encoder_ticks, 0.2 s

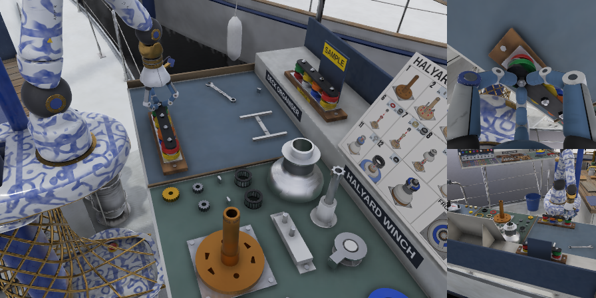R joints -21 11 0 135 0 34 101, 351 112 934, 0 0 -100, 19 -98 0, 17, tips 0 -16 132, 15 8 132, -15 8 132. Torso joints 551. Base. Camera 178 -838 1577, 29 69 -66, 92 -38 1
1808,2176,2050,3584,2044,2431,3194,17,0,-16,132,15,8,132,-15,8,132,551,0,0,2048

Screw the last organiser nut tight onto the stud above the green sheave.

1857,2177,2103,3584,2026,2429,2882,19,0,-17,133,15,8,132,-15,8,132,551,0,0,2048
